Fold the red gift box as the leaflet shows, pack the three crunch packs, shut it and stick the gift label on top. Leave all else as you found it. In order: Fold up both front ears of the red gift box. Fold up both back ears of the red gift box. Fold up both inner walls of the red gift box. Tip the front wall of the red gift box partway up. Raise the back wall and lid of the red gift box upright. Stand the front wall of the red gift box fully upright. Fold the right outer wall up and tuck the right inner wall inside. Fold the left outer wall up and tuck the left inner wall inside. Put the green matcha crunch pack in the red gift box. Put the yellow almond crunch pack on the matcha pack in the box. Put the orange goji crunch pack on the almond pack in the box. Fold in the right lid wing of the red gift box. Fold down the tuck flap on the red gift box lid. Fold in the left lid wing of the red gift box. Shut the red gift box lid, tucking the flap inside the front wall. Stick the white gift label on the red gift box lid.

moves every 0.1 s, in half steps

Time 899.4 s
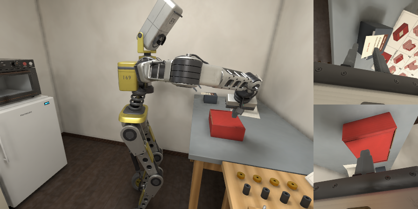C519 R593573423515585551404500527000e520515366 L598581597565574483572433481036e493524617

hold
L501504498499498497500
L515520488498498492500
L527536480497498486500
L532532480497498486500
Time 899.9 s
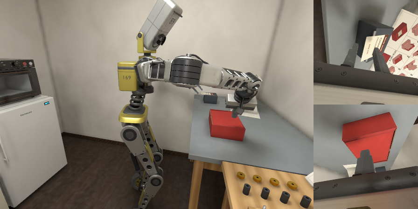C519 R593573423514585551404500527000e520515366 L601586595570570483567428483036e496523617

L530516486497500491500
L524504492499500494500
L518500495
L508500498
hold
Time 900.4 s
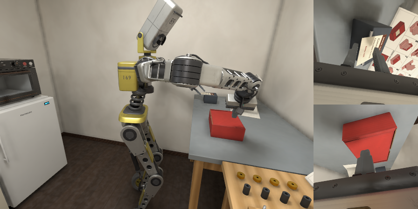C519 R593573423514585551404500527000e520515366 L606587593572567482565426484036e501522616

hold
L500500500500500500464
hold
hold
hold
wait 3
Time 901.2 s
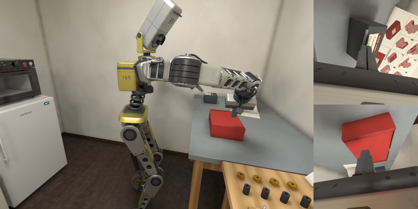C519 R593573423515585551404501527000e520515366 L606584593574564482562424484000e500522616

R504504500
L497526501
L500510500503500514500
L500486500504500519500
L504452498505500522500
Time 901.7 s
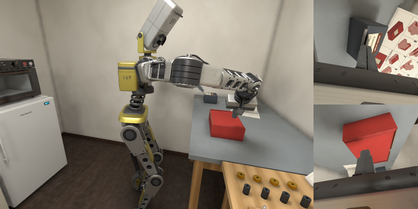C519 R594574423514585551404500527000e520515366 L607581593569570483568429483000e501522616

L507416497504500519500
L508402498505500522500
L511402498505500522500
L508436495503502514500
hold
